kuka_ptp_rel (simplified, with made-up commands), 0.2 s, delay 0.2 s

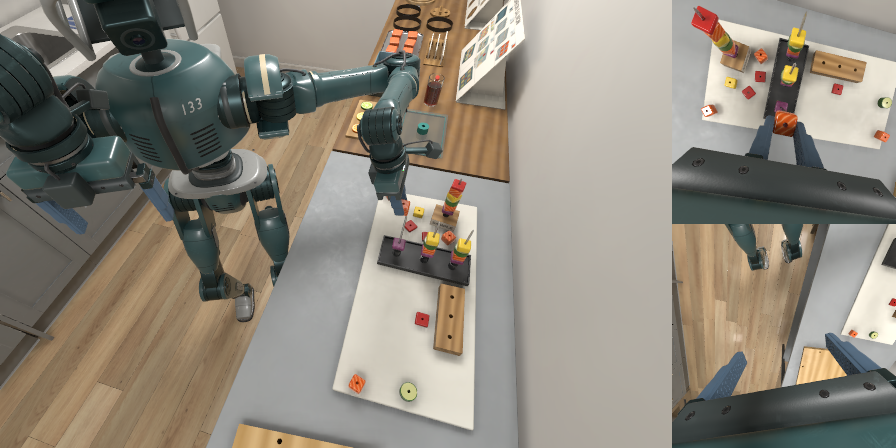R joints 139 8 -108 72 -41 97 -120, 417 -3 1292, 0 0 -100, 0 100 0, 110. L joints 91 99 -76 128 -99 103 89, 315 467 1088, 14 28 -95, 89 -45 0, 28. Torso joints 440. Base. Camera 742 250 1659, -57 9 -81, 18 98 -1

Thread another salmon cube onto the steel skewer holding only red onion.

R: PTP_REL {A1 -0.03, A2 -0.08, A3 -0.01, A4 -0.10, A5 0.00, A6 0.02, A7 -0.02}
L: PTP_REL {A1 -0.83, A2 0.39, A3 -0.83, A4 -0.10, A5 -0.66, A6 -1.58, A7 -0.33}
L: GRIP(24.4)
